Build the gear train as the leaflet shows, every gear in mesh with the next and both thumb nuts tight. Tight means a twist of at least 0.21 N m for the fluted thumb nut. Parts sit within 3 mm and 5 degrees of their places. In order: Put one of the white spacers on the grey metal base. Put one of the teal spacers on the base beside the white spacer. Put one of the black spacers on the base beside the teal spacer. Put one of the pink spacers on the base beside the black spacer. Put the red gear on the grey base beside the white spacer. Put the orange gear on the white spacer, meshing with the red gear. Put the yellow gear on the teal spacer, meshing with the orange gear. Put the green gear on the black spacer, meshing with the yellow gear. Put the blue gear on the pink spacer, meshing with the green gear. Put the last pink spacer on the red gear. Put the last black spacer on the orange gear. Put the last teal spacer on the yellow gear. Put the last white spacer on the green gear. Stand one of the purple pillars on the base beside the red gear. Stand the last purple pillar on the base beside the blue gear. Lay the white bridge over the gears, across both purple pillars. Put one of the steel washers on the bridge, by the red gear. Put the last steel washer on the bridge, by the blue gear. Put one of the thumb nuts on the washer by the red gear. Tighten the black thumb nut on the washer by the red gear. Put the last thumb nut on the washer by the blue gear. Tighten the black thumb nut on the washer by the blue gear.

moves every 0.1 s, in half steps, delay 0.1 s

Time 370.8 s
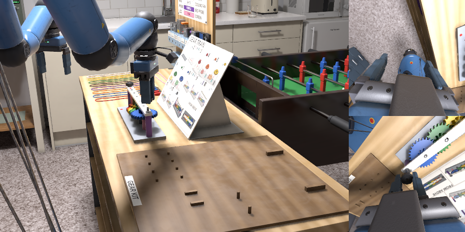C520 R478602560500600500524500597028e456546483 L390594627501600500595499468094e383558551

hold
R500512497
R498522499
R498522499
R500518500
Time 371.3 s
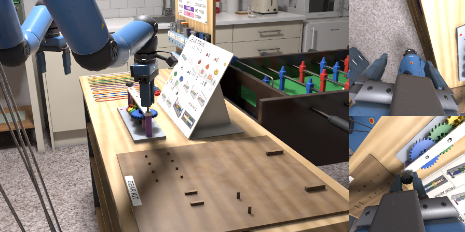C520 R478605560500600500524500597028e456546483 L390594627501600500595499468094e383558551

R500518500
R501518498
hold
R500504497
hold
hold
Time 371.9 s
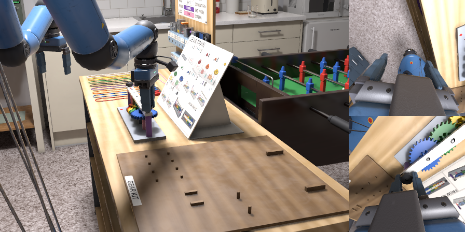C520 R478608560500600500524500597028e456546483 L390594627501600500595499468094e383558551

R500504497500546500500
R500504497500592500500
R500502497500608500500
R501502498500608500500
R501502498500608500500
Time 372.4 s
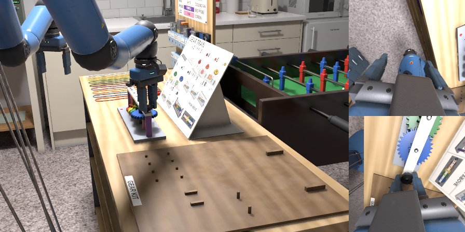C520 R478608560500600500578500563028e456546483 L390594627501600500595499468094e383558551

R501502498500610500500
R501502498500610500500
R503502500499610502500
R503502500499610502500
R503502500500608500500
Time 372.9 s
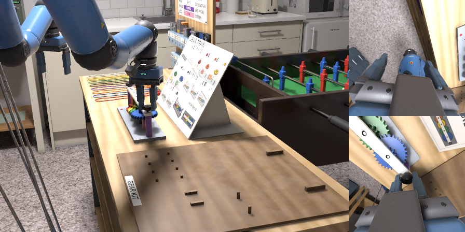C520 R478608560500600500590500456028e456546484 L390594627501600500595499468094e383558551

R503502500500608500500
R504502498500610500500
R504502498500610500500
R504502498500608500500
R504502498500610500500
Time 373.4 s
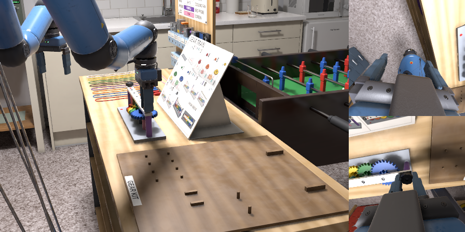C520 R478608560500600500510500400028e456546483 L390594627501600500595499468094e383558551

R505502496500610500500
R505502496498608499500
R505502496498610499500
R505502496500610500500
R504502495500610500500
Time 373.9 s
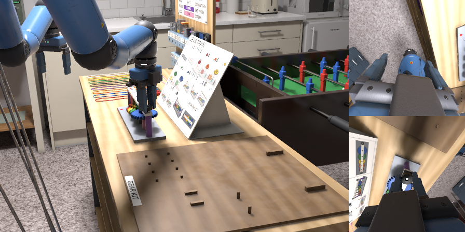C520 R478608561500600501426500433028e456546484 L390594627501600500595499468094e383558551

R504502495498610499500
R504502495497602500500
R502502494497562500500
R502502494500522500500
hold
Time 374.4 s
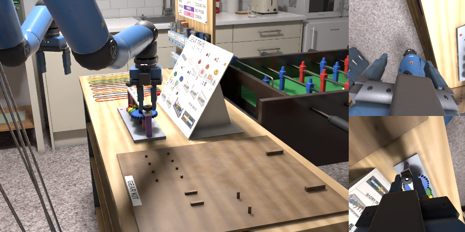C520 R478608561500600501400500505028e456546484 L390594627501600500595499468094e383558551

hold
R502502494497500500514
R502502494497500500512
hold
hold
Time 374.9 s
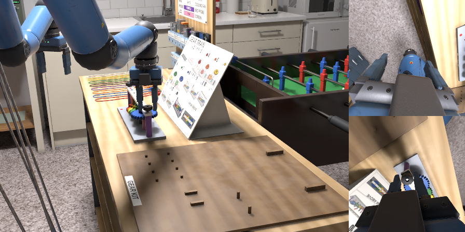C520 R478609560500600500400500506042e456546483 L391594627501600500595499468094e383558551

R500498500500498500500
R499500502500484500500
R499500502500466500500
R499500502500434500500
R500500500500406500500
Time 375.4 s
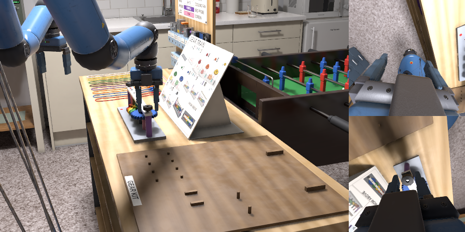C520 R478609560500600500401500487040e456546484 L390594627501600500595499468094e383558551

R498500499500396500500
R498500499500394500500
R500500500500394500500
R500500500500394500500
R500498500500394500500
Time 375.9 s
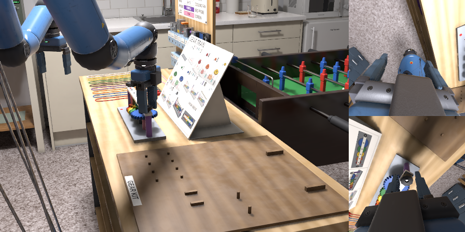C520 R478609560500600500466500406040e456546484 L390594627501600500595500468094e383558551

R501498498500394500500
R501500498500394500500
R500500500499394502500
R500500500499392502500
R500500500500394500500
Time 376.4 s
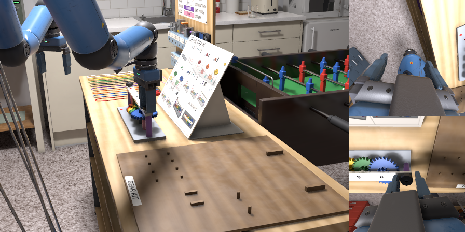C520 R478609560500600500554500416040e456546484 L390594627501600500595500468094e383558551

R498500499500394500500
R498498499500394500500
R500498500502392501500
R500500500500392500500
R500500500500394500500
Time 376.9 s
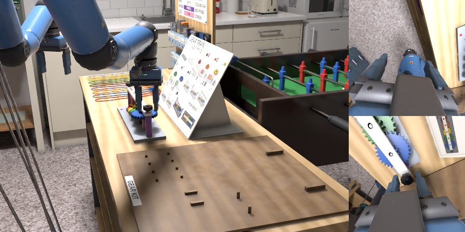C520 R478609560500600500600500502040e456546483 L390594627501600500595499468094e383558551

R500500500500394500500
R500500500500394500500
R500500500500394500500
R500498500500394500500
R500498500500394500500
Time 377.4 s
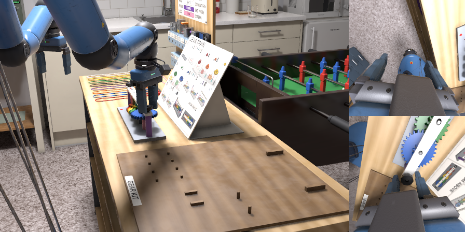C520 R478609560500600500551500586040e456546484 L390594627501600500595499468094e383558551

R500500500500394500500
R498500499500394500500
R498498499502394501500
R500500500502392501500
R501500498500394500500
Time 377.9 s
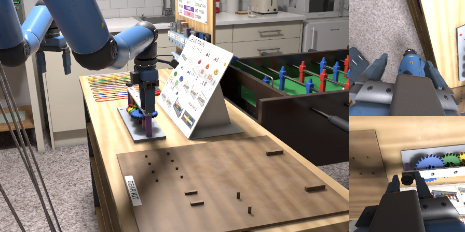C520 R478609560500600500454500589040e456546484 L390594627501600500595499468094e383558551

R501500498500402500500
R500500500500438500500
hold
hold
hold
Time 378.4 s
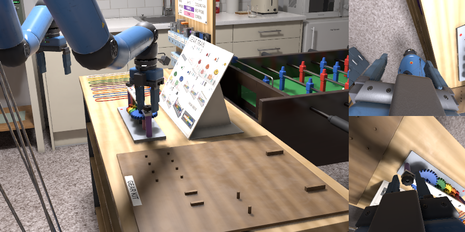C520 R478609560500600500413500549040e456546484 L390594627501600500595499468094e383558551

R500498500500500500460
hold
hold
hold
hold
hold
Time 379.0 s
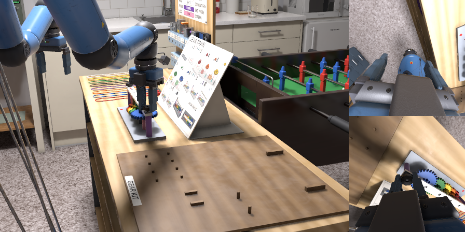C520 R478609560500600500413500549028e456546484 L390594627501600500595499468094e383558551

R501500498501524498500
R501500498501570498500
R501500498500600500500
R501500498500608500500
R501500498500610500500
